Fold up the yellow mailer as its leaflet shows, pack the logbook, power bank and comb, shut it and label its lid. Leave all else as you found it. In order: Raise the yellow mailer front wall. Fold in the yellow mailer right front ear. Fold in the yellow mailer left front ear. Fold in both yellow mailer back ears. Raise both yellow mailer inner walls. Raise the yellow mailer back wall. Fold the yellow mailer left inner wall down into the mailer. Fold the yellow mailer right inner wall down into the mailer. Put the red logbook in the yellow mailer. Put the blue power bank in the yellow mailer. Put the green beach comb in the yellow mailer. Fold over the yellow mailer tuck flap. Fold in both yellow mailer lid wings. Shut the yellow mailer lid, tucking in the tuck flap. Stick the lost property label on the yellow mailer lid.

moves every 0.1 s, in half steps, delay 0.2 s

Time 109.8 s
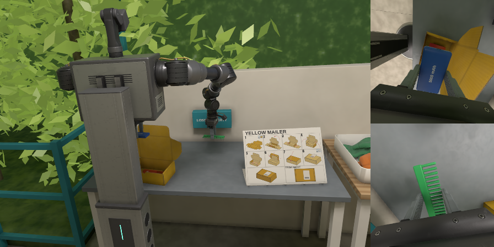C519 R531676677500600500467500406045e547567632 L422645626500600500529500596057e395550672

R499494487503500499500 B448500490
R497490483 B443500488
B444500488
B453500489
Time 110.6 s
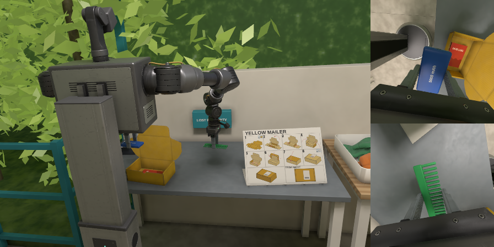C519 R530674636501600501462502408045e545567592 L418644590500600501534499594057e394550641

hold
hold
hold
hold
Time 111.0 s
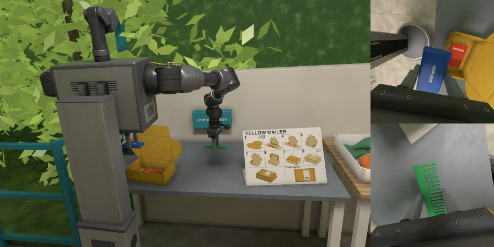C519 R531676637500600500462500408045e544568591 L419645592500600500534500594057e394550640

hold
hold
hold
hold
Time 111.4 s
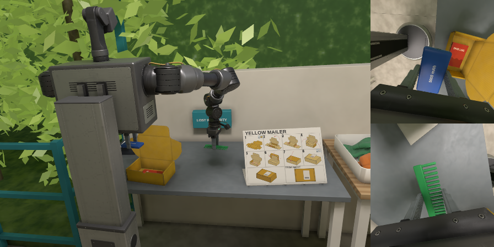C519 R531675636500600500462501408045e544567590 L419645591500600500535500594057e394550640

L499538504
L501578516
L511598541
L520584567
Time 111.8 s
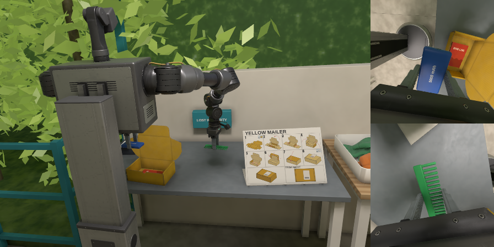C519 R531675636500600500462500408045e544567590 L419646592500600500535500594057e394552640

L526572586
L528564590e466530508
L530560591e478522504
L533558590
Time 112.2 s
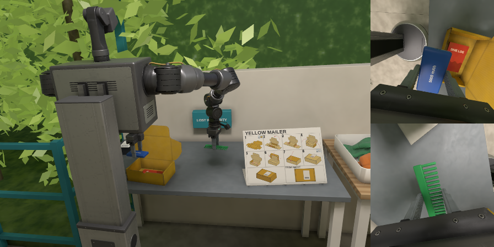C519 R531676637500600500462500408045e544567590 L422664603499600500535500594057e387566642

L531564589
L528572582
L520588560
L512600535e506582470
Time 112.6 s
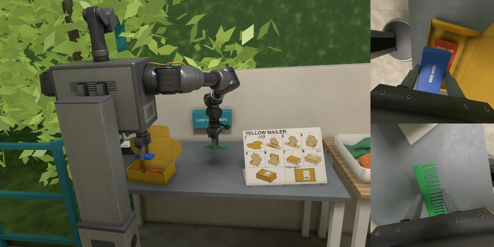C519 R531676636500600500462500408045e545568590 L428676620499600500535500594057e384571641

L507608512
L502606501e506592456
L502578497e503570463
L499548497e498546474
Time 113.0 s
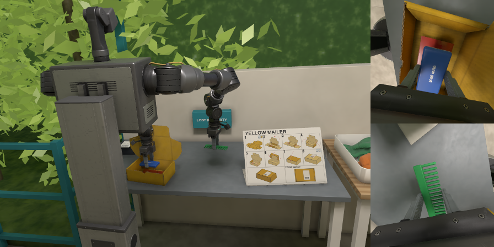C519 R531676636500600500462500408045e545568590 L431695629499600500535500594057e385586636

L503522499
L501512498
L502506497
L501504498500500500512
